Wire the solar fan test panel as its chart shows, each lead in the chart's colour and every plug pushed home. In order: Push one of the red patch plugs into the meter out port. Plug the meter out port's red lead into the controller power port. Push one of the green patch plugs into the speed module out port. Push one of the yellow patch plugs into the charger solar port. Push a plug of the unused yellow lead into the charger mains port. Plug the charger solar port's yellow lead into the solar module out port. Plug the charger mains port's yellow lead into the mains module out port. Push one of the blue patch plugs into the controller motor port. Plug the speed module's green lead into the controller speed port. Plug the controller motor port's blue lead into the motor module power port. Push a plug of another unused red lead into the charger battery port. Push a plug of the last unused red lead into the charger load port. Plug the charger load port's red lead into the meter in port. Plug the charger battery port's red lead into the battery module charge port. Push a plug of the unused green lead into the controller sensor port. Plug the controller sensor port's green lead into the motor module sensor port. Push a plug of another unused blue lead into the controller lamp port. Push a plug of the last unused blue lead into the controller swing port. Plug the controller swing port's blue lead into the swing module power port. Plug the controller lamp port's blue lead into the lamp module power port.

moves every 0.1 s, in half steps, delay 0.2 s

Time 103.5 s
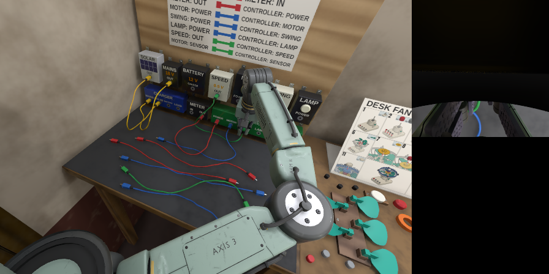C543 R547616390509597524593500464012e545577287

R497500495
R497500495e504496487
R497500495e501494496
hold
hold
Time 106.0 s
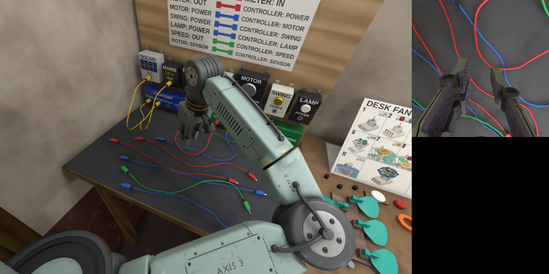C543 R490603362487598517580500560026e546574281

R433536558498454499500e463522587
R474542567500460500500e470528566
R504538558500470500500
R513528542500478500500
R511512523
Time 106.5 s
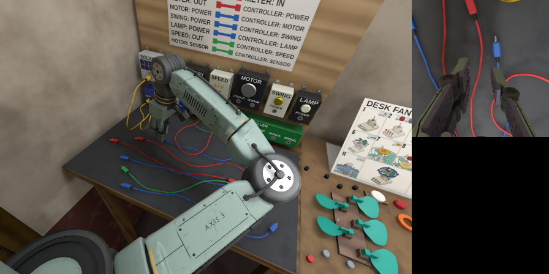C543 R468611374483598508545501589026e536578305

hold
R502500501503500499500
hold
R500504500
R497522503
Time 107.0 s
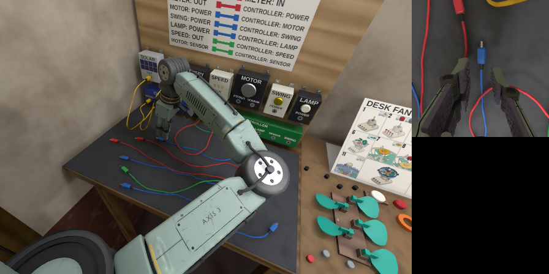C543 R470615380482598506536500593026e535581308

R494542506
R494544506500502500500
R494534504e503512499
R497520501
R498510499
